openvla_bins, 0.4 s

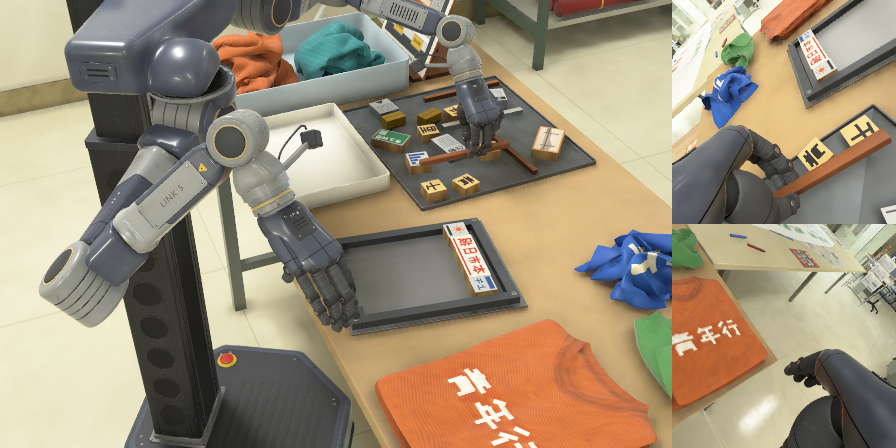R -23 94 1208, 4 80 60, 72 39 -57, 96, tips 15 -12 123, 21 106 124, 4 106 125, -13 107 122, -28 104 102. L 279 -155 1847, 4 80 60, -39 -54 75, 7, tips 15 -35 124, 24 -57 126, 6 -58 125, -10 -41 56, -22 -41 52. Base. Camera 1063, -4 -80 -60

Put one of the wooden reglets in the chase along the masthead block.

128 128 128 128 128 128 255 128 128 128 128 128 128 128 128 128 128 128 128 128 128 128 111 145 79 125 78 93 0 128 128 128 128 128 128 128 128 128 128 127 127 128 127 127 128 128 128
